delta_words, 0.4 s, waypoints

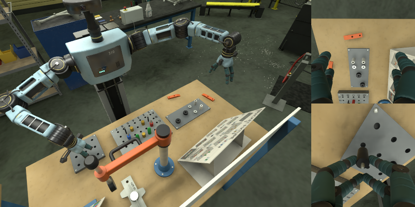R -413 770 370, 7 99 16, -93 1 37, 15, tips 19 -16 130, 19 15 130, -19 5 127, -19 -6 127. L 363 611 763, 0 100 0, 54 0 -84, 112, tips 19 66 131, 19 -66 131, -19 -66 131, -19 66 131. Base. Camera 862, -4 74 67, 100 5 0

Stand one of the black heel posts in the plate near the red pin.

R right 27 up 79 away 20 tipaway 0 close 15t500519492i500471483m500481488r500519488 L right 1 tipaway 0 B501499500
